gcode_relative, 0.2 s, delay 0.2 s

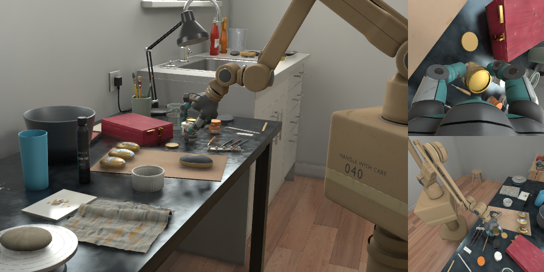R 463 -524 87, 37 -44 -82, -40 -87 29, 41, tips 0 -30 119, 27 16 118, -28 16 119. Camera 1178 903 504, -45 -85 -28, -89 46 3

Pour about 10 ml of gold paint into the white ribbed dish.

G91 G1 X17.2 Y18.1 Z11.5 A0.3 B0.3 C0.8 S26.4
M100 (middle) 0.5 -1.3 -0.6
